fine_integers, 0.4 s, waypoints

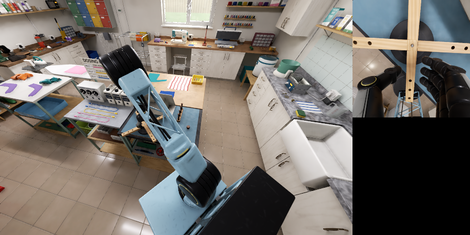R 704 -38 116, 4 -2 -100, -7 -100 2, 47, tips 0 -36 175, 30 34 178, 0 34 178, -30 35 178. Base. Camera 4 155 947, 54 -41 -73, -61 -79 0
70440,-3848,11552,31215,-1075,673,4701,0,-3619,17544,3034,3417,17786,0,3413,17816,-3034,3463,17774,0,0,0

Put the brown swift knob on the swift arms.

70398,-3839,11556,31186,-1202,520,10343,0,-7277,18049,3034,8873,17627,0,6861,18239,-3034,8894,17665,-1,0,0
